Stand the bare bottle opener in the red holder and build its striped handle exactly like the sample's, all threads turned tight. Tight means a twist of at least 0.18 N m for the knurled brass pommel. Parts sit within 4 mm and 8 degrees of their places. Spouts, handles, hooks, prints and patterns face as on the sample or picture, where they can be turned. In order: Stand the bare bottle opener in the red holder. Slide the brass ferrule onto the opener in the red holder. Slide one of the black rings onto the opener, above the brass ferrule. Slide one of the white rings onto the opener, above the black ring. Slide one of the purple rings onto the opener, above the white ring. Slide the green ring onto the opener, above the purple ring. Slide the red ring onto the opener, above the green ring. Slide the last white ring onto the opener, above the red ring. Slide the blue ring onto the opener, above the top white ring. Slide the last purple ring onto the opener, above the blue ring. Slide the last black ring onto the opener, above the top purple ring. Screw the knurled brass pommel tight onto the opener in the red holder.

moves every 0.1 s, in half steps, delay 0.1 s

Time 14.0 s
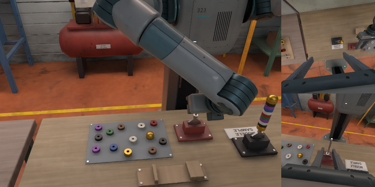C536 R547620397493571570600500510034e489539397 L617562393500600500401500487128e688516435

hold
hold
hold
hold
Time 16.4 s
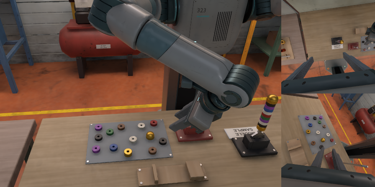C536 R528622383465581547542468585034e484543398 L617562393500600500401500487128e688516435

R463510490499458482500
R463510490499458482500
R464508489499458482500
R464508489499458482500e461502516
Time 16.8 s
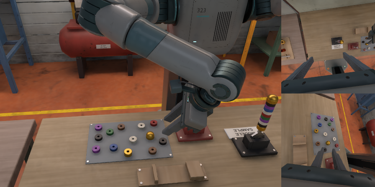C536 R521625381463585537514465593034e477544400 L617562393500600500401500487128e688516435

R464508489499458482500
R465508491498458484500
R465510491499458482500
R465510489499458482500
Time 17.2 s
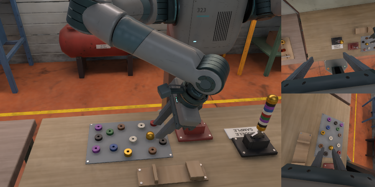C536 R514626379464589527486466593034e469544403 L617562393500600500401500487128e688516435

R465510489499458482500
R467508490501458483500
R466508492501458483500
R467508490499458482500
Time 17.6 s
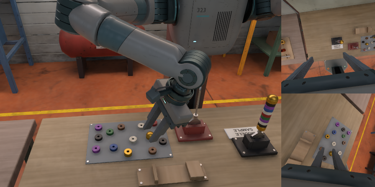C536 R508628377468593518459469586034e459546408 L617562393500600500401500487128e688516435

R466508492498458484500e448510534
R467508490499456482500e453508534
R469508491499456482500
R469508491499458482500
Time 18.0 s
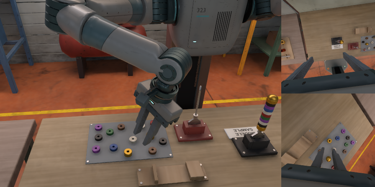C536 R502630375475596510435475572034e450548414 L617562393500600500401500487128e688516435

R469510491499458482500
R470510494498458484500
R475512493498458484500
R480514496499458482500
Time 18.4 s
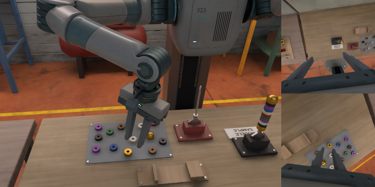C536 R497632373484599504416484552034e441551421 L617562393500600500401500487128e687516435

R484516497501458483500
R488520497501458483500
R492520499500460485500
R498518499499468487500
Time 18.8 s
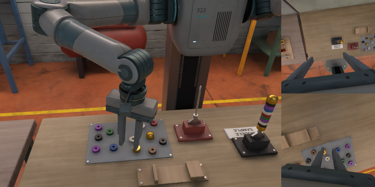C536 R493635372493600501404493529034e435555427 L617562393500600500401500487128e687516435

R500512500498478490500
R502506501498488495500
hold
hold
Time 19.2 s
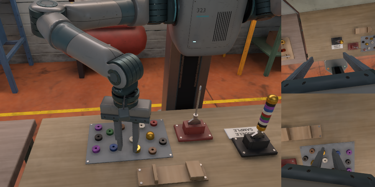C536 R493638371500600500401500513034e432558430 L617562393500600500401500487128e687516435

hold
R504490506
R511484509
R527484518e511486490
R541492526
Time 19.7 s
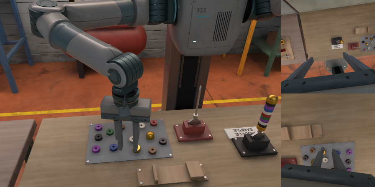C536 R493638372500600500401500513034e432558430 L617562393500600500401500487128e687516435

R538510523
R526526516
R511534509502500501500
R505530504
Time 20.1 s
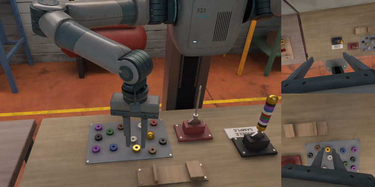C536 R499639375500600500401500513034e434557428 L617562393500600500401500487128e687516435

R501520503
R501512503
hold
hold
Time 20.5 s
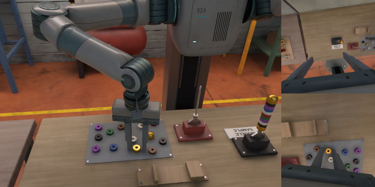C536 R499643376500600501401500513034e434559427 L617562393500600500401500487128e687516435

hold
R502498501500500500486
hold
hold
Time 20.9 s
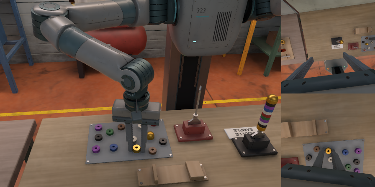C536 R499644376500600501401500513024e434559427 L617562393500600500401500487128e687516435

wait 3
R503482503
R507462505
R525434513
R543414521
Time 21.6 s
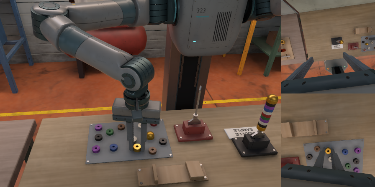C536 R500642376500600501401500513024e434558427 L617562393500600500401500487128e687516435

R564402528e529450478
R575398533e539446471
R583398536e544442469
R584400536e546442470
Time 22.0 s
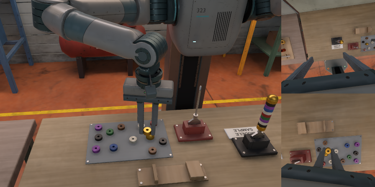C536 R509626380500600500401500513024e438551425 L617562393500600500401500487128e687516435

R583402536e553442468
R583402536e554440471
R582402538e558440473
R584406538e563436475
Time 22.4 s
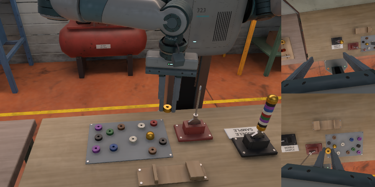C536 R524609386500600500401500513024e446540420 L617562393500600500401500487128e687516435

R591422542e569442471
R595444541e574450469
R583472536e565466471
R561492526
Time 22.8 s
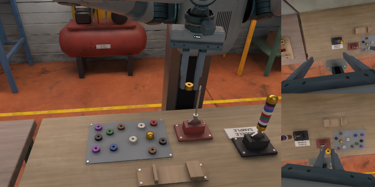C536 R539595392500600500401500513024e458529415 L617562393500600500401500487128e687516435

R532502516
hold
hold
hold
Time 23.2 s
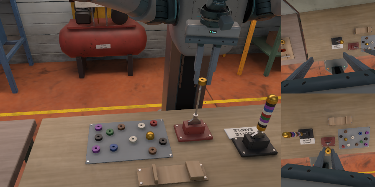C536 R547594395500600501401500513024e464527412 L617562393500600500401500487128e687516435

R501498503
hold
R501506503
R499512502
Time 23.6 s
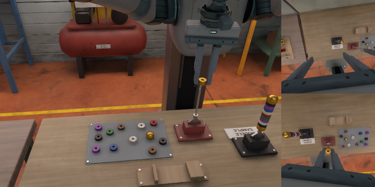C536 R547594396500600501401500513024e464527412 L617562393500600500401500487128e687516435

R499518502
R499516502
hold
R500506504
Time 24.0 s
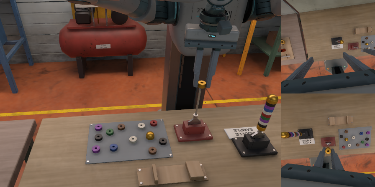C536 R547597395500600500401500513024e464528412 L617562393500600500401500487128e687516435

hold
hold
hold
R501492503
R501480503
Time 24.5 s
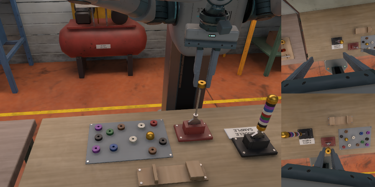C536 R547597396500600500401500513024e464528412 L617562393500600500401500487128e687516435

R501468503
R501462503
R501472503
hold
